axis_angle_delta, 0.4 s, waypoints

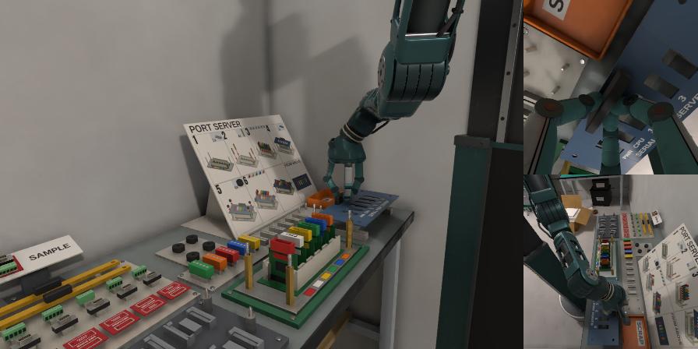R -96 -441 63, -1 0 -100, -53 85 0, 5, tips 0 -19 152, 6 3 148, -6 3 149. Base. Camera 415 270 320, -35 -91 -22, -93 37 -3

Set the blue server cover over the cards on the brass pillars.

position: 0.0 0.0 0.3; rotation: 0.96 0.29 0.00 0.2; gripper: 3.6; thumb: 0.0 4.1 -3.1; index: -2.6 -2.3 -2.8; middle: 2.7 -2.5 -3.0
base: 0.0 0.0 0.0
